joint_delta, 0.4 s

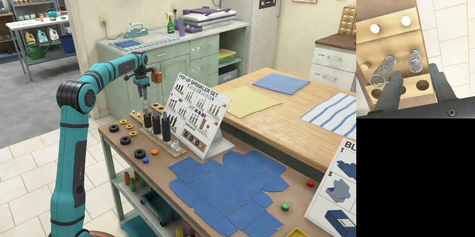R joints -12 21 76 0 83 34, 850 167 108, 0 0 -100, 38 92 0, 42. Base. Camera -327 -784 793, 74 45 -49, 50 -87 -4

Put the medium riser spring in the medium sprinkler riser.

R500502525500473500500 B500500500
